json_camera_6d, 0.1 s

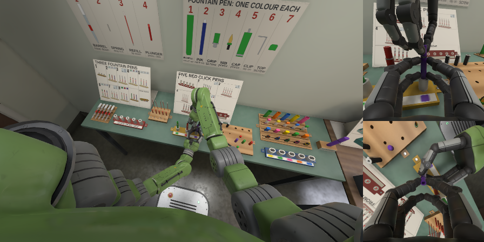R 89 16 853, 0 52 85, -73 58 -36, 6, tips 19 -10 146, 18 11 146, -18 7 144, -18 -5 144. L 99 58 881, 36 -79 50, 93 31 -19, 9, tips 19 12 146, 18 -12 146, -18 -12 146, -18 13 146. Base. Camera 838, 0 -52 -86
{"right": {"position": [0.089, 0.016, 0.853], "rotation": [0.686, 0.622, -0.378, -0.727, 0.583, -0.362], "gripper": 0.006, "thumb": [0.019, -0.010, 0.146], "index": [0.018, 0.011, 0.146], "middle": [-0.018, 0.007, 0.144], "ring": [-0.018, -0.005, 0.144]}, "left": {"position": [0.099, 0.058, 0.881], "rotation": [0.007, -0.531, -0.847, 0.934, 0.307, -0.185], "gripper": 0.009, "thumb": [0.019, 0.012, 0.146], "index": [0.018, -0.012, 0.146], "middle": [-0.018, -0.012, 0.146], "ring": [-0.018, 0.013, 0.146]}, "base": [0.000, 0.000, 0.000]}

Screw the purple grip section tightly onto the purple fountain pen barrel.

{"right": {"position": [0.097, 0.013, 0.854], "rotation": [0.256, 0.826, -0.503, -0.967, 0.215, -0.139], "gripper": 0.000, "thumb": [0.019, -0.001, 0.141], "index": [0.018, -0.003, 0.140], "middle": [-0.018, -0.002, 0.140], "ring": [-0.018, 0.003, 0.140]}, "left": {"position": [0.099, 0.058, 0.882], "rotation": [0.007, -0.531, -0.847, 0.934, 0.307, -0.185], "gripper": 0.000, "thumb": [0.019, 0.008, 0.144], "index": [0.018, -0.004, 0.142], "middle": [-0.018, -0.004, 0.143], "ring": [-0.018, 0.006, 0.143]}, "base": [0.000, 0.000, 0.000]}
